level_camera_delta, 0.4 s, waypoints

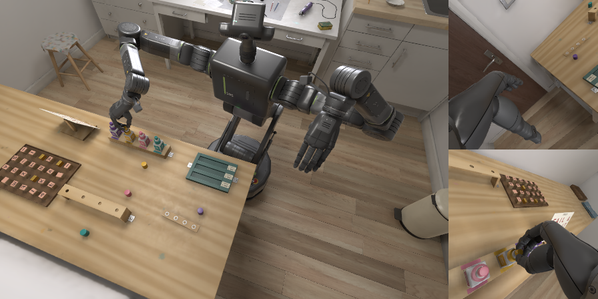R -414 780 625, -2 100 -1, -94 -2 -33, 2, tips 16 39 124, 24 60 125, 6 51 124, -10 43 56, -22 41 51. L 258 566 368, 0 100 0, 50 0 86, 96, tips 15 12 123, 21 -106 124, 4 -106 125, -13 -107 122, -28 -104 102. Base. Camera 901, 2 84 55, 100 -2 0

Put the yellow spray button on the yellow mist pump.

R500502500500500500506t500497500i500503500m500504500r500500500l501499501 L500500499500500500500 B500500500
